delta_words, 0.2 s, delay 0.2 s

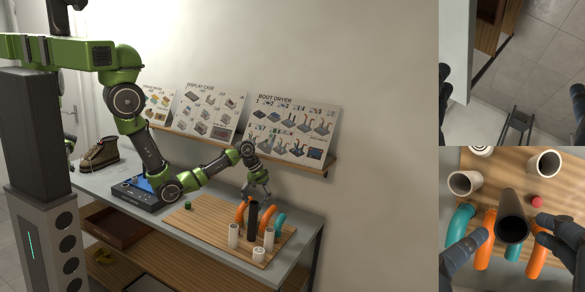R 176 688 1197, -4 100 1, -97 -5 23, 51, tips 0 -35 145, 12 34 146, -12 34 146. L -808 772 1514, -21 90 38, -35 29 -89, 126, tips 0 75 145, 12 -74 147, -12 -74 147. Base. Camera 1700, 1 35 94, 100 -4 0

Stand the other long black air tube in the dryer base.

R down 26 tipaway 0 open 1t500500500i500500500m500500500 L right 0 B500500500
